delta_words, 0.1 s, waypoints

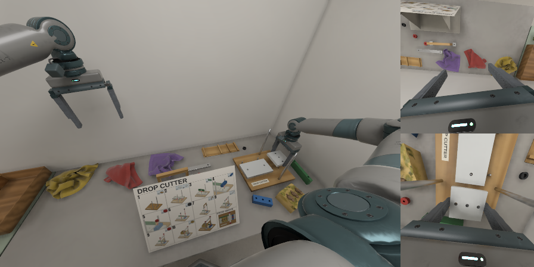R 497 663 549, 0 100 0, -26 0 97, 100. L -380 286 424, 0 100 0, -89 0 -46, 128. Base. Camera 1571, 0 64 76, 100 0 0

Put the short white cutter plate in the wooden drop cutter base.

R left 1 down 13 near 1 tipaway 0 close 14 L right 1 away 1 tipaway 0 B499500500
